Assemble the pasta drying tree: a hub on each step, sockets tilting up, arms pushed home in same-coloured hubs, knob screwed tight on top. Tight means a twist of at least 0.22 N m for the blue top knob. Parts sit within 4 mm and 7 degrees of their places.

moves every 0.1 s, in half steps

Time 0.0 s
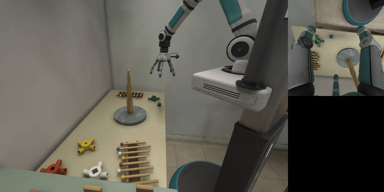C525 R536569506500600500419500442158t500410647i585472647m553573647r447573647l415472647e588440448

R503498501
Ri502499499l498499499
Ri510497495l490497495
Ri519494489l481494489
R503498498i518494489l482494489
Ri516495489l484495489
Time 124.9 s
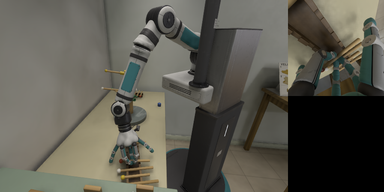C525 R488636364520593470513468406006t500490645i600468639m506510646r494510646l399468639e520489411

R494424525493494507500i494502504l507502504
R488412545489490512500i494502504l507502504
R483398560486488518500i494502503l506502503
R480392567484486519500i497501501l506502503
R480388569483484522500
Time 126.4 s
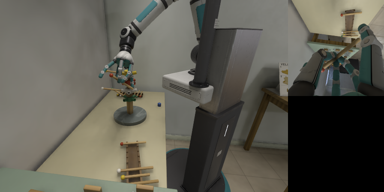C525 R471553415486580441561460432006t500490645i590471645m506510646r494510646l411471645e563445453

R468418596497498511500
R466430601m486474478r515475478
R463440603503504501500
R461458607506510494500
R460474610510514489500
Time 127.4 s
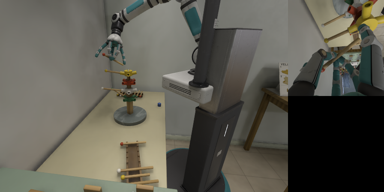C525 R448539475484588455533461414006t500490645i590471645m506510646r494510646l411471645e549451468

R476554595494548487500
R486562577488550491500
R494566563482550494500
R501574551475552497500
R504578545468552498500t500527479m486473478r514474478
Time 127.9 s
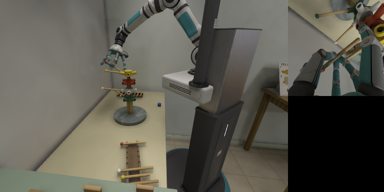C525 R444556495471583452489447416006t500490645i590471645m506510646r494510646l411471645e541458479

R505572539469546500500
R507558531474536500500
R513540513481524500500
R520528497487514498500
R523514488494508499500
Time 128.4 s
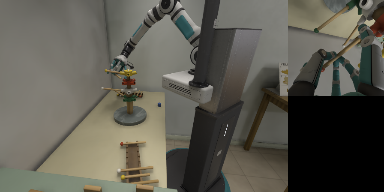C525 R446570501457572446466431436006t500489645i590471645m506510646r493510646l411471645e539463487

R520506487
R514498492
hold
hold
hold
hold
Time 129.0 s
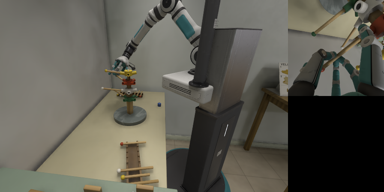C525 R448571499456572446465431437006t500489645i590471645m506510646r494510646l411471645e540462486

hold
R503498498
R505498497
hold
Rm487473478
hold
R502498499500498500500
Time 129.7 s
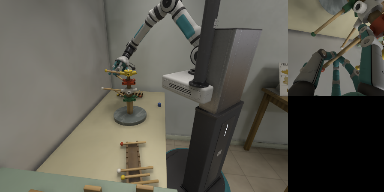C525 R448571498456572446465431437006t500489645i590471645m506510646r494510646l411471645e540462486

R502500496497494495500
R501502494494490490500
R503502493496492493500
R506500494
R508498495
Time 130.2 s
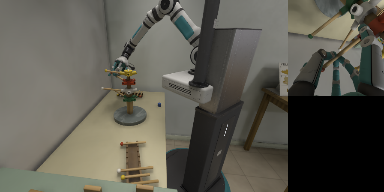C525 R449572497463572442465431437006t500489645i590471645m506510646r494510646l411471645e538464487

R508498495
R508500495
R510500494
R511500491
R511500491
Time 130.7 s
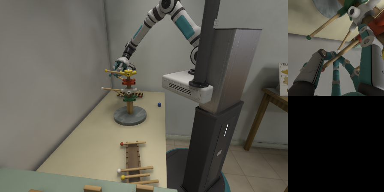C525 R451573496463572442465431437006t500489645i590471645m506510646r493509646l411471645e539463486

R511500491
R509498492m488473478r513474479
hold
R505498497
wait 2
R510500494
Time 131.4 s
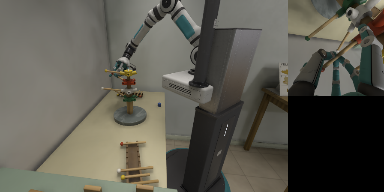C525 R451573495463572442465431437006t500489645i590471645m506509646r493509646l411471645e540462486

R516502488
R520504483
R521504485
R514502489
hold
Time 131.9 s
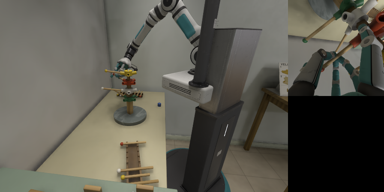C525 R454574492462572442465431437006t500489645i590471645m506509646r493509646l411471645e541461485

R506500494
R503498498
R500498500
R499496503
R499496503
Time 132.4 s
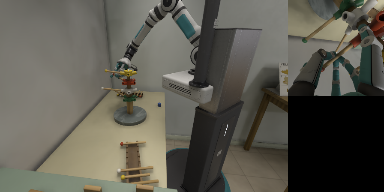C525 R454574492463572442465431437006t500489645i590471645m506509646r493509646l411471645e541461485

hold
hold
hold
hold
R503498501499500498500t500522484m491479484r511481485
R503498501499502498500t500508496m497492496r504493496
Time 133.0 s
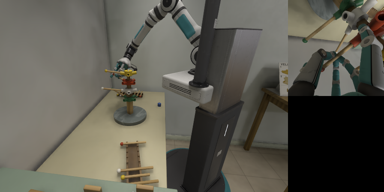C525 R454574493463572441464431437006t500488645i590471645m507509646r494509646l411471645e540462485

Rt500499500m500501500r499500500
Rr499500500
R502496499501498502500t500500499m500501499r499500499
Rt500500499m500500499r499500499
Rt500499499m501501499r499501499
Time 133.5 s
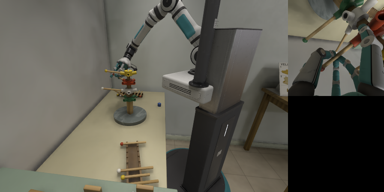C525 R454573493463572442465431437011t500486646i590471645m508511646r492511646l411471645e540461485

hold
Rr499501500
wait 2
R503492505
R502484515
R501472528
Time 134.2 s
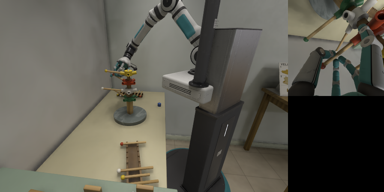C525 R453572494463572442465431437013t500485645i590471645m508512645r491512646l411471645e541461485

R501464532t500498501i511496494m502503501r498502501l490497494
R503460524500498500500t500497501i513496492r498503501l484495491
R508458505502494499500i513496492m502503501
R514454477506490499500t500498501i512496491l489496492
R521448454508488497500m501501500r499501500l491497492
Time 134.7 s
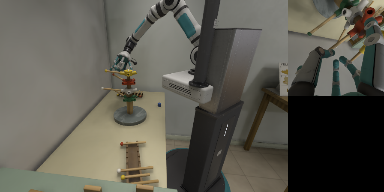C525 R454562497466574442467433434020t500482646i603467637m510515646r489515646l395466636e544458484

R527434434510484496500i507497495l492497493
R533426421510478494500t500501500i507498495m499499500r501499500
R534428415510476494500t500504498i504499497m498497499r502497499l498499498
R534436415510478494500t500501500m500499500r501499500l499500499
R532452414507480493500t500503499m499498499r502498499l500500501
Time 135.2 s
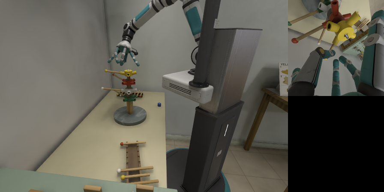C525 R463545477480581444477441423016t500484646i612464630m510514646r490513646l388464630e556448469

R529470414507482493500t500507497i498500501m496495497r504495497l502501503
R528490412507484493500t500499501i502499498m500500501r500500501l499500500
R526504409506486491500i503499497
R525524407506488491500i504499496
R522540404506490491500i503499497
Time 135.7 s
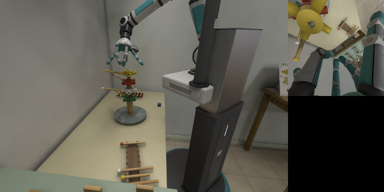C525 R469544453493586449484448416016t500483647i611464631m509513647r491513647l388464630e562445460

R522556399508492490500i503499497r499501500
R521570397508492490500i503499497
R521578397507492493500i503499497
R519580398506492494500
R522582399507492496500
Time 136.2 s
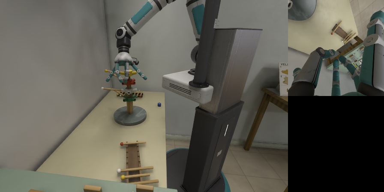C525 R475563425504589455487456411017t500483647i611464631m509513647r490514647l388464630e555447453

R521584402507490496500
R521584402505490497500
R521584402503490498500
R521586402504490500500
R521586405504488500500
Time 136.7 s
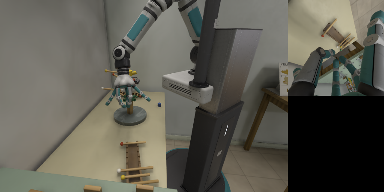C525 R480586399511591461494462408017t500483647i611464631m509513647r490514647l388464630e541455441

R521588405504488500500
R521588405504488500500
R521588405503488501500
R519586406503488501500
R518580411502488499500
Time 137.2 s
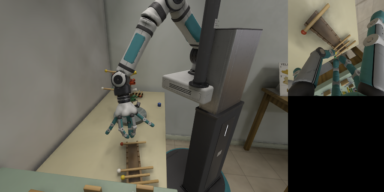C525 R486611373516593467505466406017t500483647i611464631m509513647r490514647l388464630e529470422

R516572419502490499500
R514560435502492499500
R512546450500494500500
R508530467498496501500
R504518481500496500500
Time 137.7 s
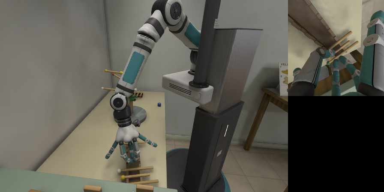C525 R489626357520593470511467406017t500483647i611464631m509513647r490514647l388464630e525483410

R502506492500498500500
R499500498
hold
hold
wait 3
R499498503
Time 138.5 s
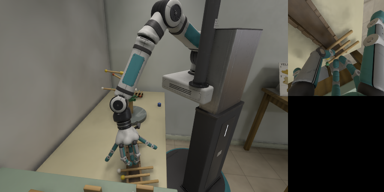C525 R489627356520593470512467406017t500483647i611464631m509513647r490514647l388464630e524485409

hold
hold
hold
R502506503
R502516503
R501530502
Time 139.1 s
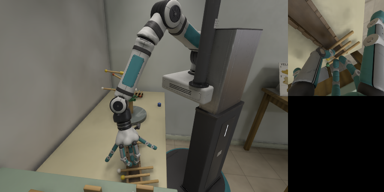C525 R489629356520593470512467406017t500483647i611464631m509513647r490514647l388464630e524486408

R500540500
R500542500
R501538502
R502526503
R501516502t500502500i501500499m499498500r501498500
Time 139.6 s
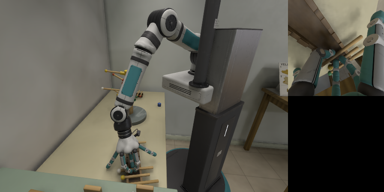C525 R489639356520593470512467406017t500483647i611464631m509513647r490514647l388464630e520494406

Rt500506500m497496500r503496500
Rm497495500r503496500
R501498502t500506500i502499498m497495500r503496500
Rt500507496m496495497r503495497
Rt500519487i499500500m490485488r510486489l501500501
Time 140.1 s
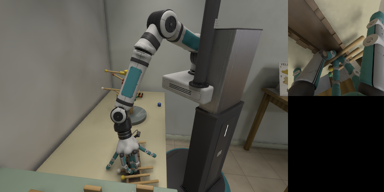C525 R489640356520593470512467406010t500487648i611464631m508511648r492511648l388464630e520494406

Rt500529477i496501503m484477479r516477480l504501504
Rt500531473i493502506m483475476r517476477l507502506
Rt500531474i495502504m483475477l507502506
R501496502i497501503m484475478r516476479l506502505
R501490502t500530476i497501502l506502505
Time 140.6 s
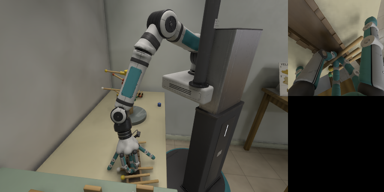C525 R489640356520593470512467406006t500490645i603467638m506510646r494510646l394466636e520494406

R501480502i497501502l506502504
R501462502
R500446507498500501500
R494436525498500504500l504501503
R489430542496500505500l506502503
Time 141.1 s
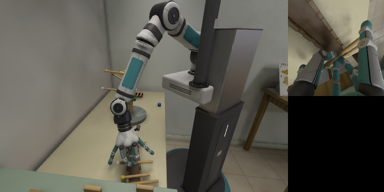C525 R488629358519593469513467407006t500490646i596469642m506510646r494510646l401468640e523485410

R482420563494500506500
R478412575492502505500m485474478l501500500
R476406583490502506500l503501501
R476404586491500508500l504501502
R476404586492500510500
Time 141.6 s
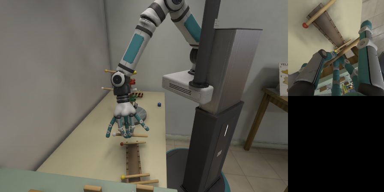C525 R482606377512592462514460409006t500490646i596469642m506510646r494510646l407470643e530466427

R476406583491500508500
R476406583491500508500
R476404586491502508500
R477406588491504508500
R479408588493506507500
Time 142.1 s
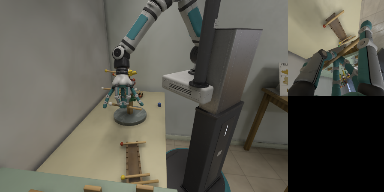C525 R475580400504588454516454413006t500490646i596469642m506510646r494510646l410471645e544453444

R482412592493508504500
R484414595493512504500m485474477r515475479l501501500
R489420599494520501500
R493426603494526499500
R498434607495530496500
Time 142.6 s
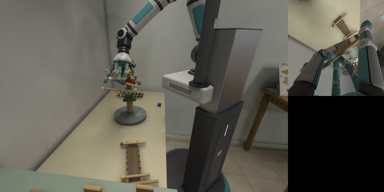C525 R471558426494585448504448414006t500490646i596469642m506510646r494510646l411471645e558446454

R502442609496534493500
R508452608495540489500
R513460608496546486500
R518472609495552484500
R523480613494558483500
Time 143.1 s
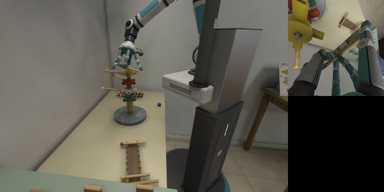C525 R472546455482584449466446423006t500490646i596469642m506510646r494510646l411471645e568444459

R530492616492566479500t500529477m486473477
R535500617491572478500
R539510615488574477500
R538518613486576478500
R538526613486576481500
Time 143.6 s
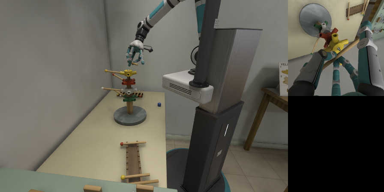C525 R481547487467584457418452469006t500489646i596469642m506510646r494510646l411471645e573443463

R535530613487574482500
R528536605488566489500
R518540593493556493500
R507548576501542497500
R498552560508528502500
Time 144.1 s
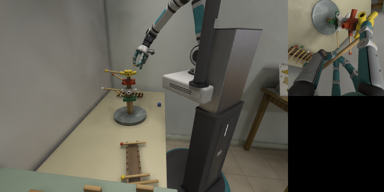C525 R486557513454584471411459522006t500489646i596469642m506510646r494510646l411471645e570445471

R487556539515510505500r514475479
R475560520525496506500
R462570503535482507500
R454576491541472505500
R457570487540470503500
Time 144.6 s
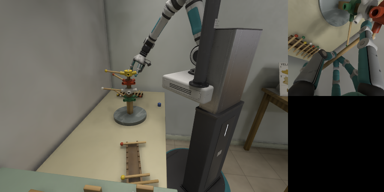C525 R478575519451586488413451506006t500489646i597469642m506510646r494510646l411471645e561449477

R464558487535472504500
R477542482525480503500
R490526473514488500500
R498512471m486472476
R502504477
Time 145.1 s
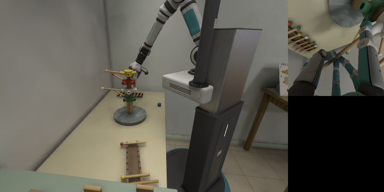C525 R472586515451587497414452483006t500489646i597469642m506510646r494510646l411471645e553452478

R502500487501500502500
hold
hold
hold
hold
R504498500
